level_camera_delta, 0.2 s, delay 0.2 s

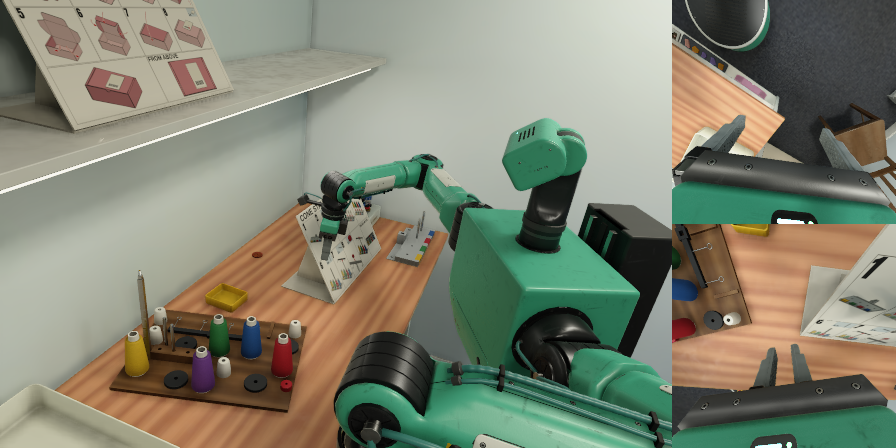R 26 680 1213, -8 100 2, 14 0 99, 21. L 64 496 296, 0 100 0, 6 0 -100, 110. Base. Camera 881, 4 43 90, 100 -8 0

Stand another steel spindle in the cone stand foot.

R412496440500505502500 L500500500 B500500500
